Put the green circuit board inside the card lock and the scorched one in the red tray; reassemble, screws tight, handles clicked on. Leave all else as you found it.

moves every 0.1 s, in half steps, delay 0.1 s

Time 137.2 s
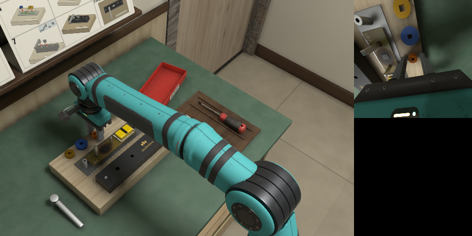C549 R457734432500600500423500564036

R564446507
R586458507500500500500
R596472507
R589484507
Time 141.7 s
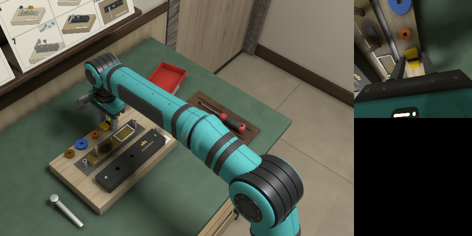C549 R465735443500600500423500564044

hold
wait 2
R503484495
R506468492
R519452477
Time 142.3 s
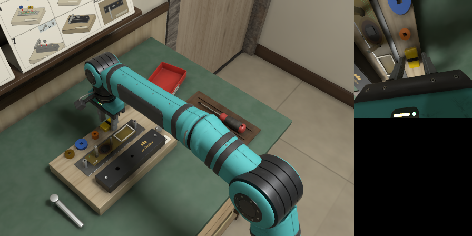C549 R465734443500600500423500564044

R531446461500500500508
R544446445
R549450439
R543460447
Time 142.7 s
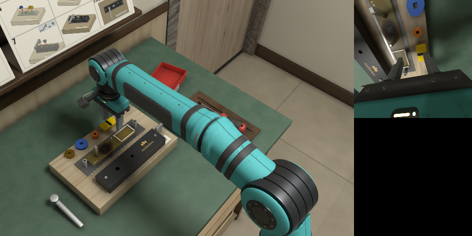C549 R470726436500600500423500564052

R532472459
R519484477
hold
hold
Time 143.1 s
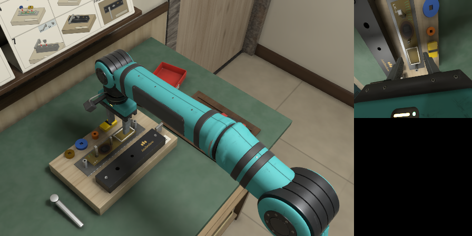C549 R475722430500600500423500564052

hold
R501512498
R502528497
R502548497
R501558498
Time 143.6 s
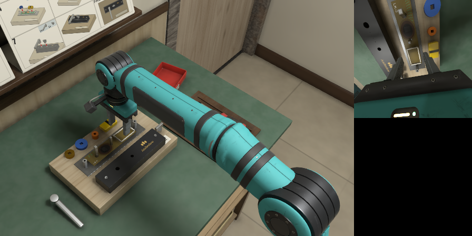C549 R476724430500600500423500564052

R501552498
R501538498
R501520498
hold
